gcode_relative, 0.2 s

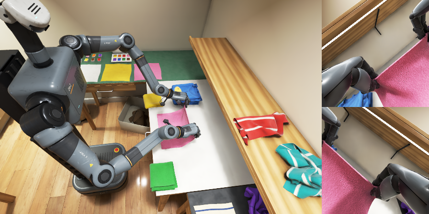R 712 -147 917, 48 8 -88, 87 12 48, 0, tips 16 38 124, 24 50 125, 6 49 125, -13 48 121. L 716 66 916, 47 -9 -88, -86 16 -48, 0, tips 14 -40 124, 24 -48 124, 6 -51 125, -13 -48 121. Base. Camera 402 -578 1721, 14 62 -77, 99 -16 5

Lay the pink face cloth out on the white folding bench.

T1 G91 G1 X-9.3 Y0.0 Z1.6 A-0.1 B-0.8 C-0.5 S0.0
T2 G91 G1 X-9.6 Y0.0 Z1.6 A-0.4 B-0.8 C0.5 S0.0
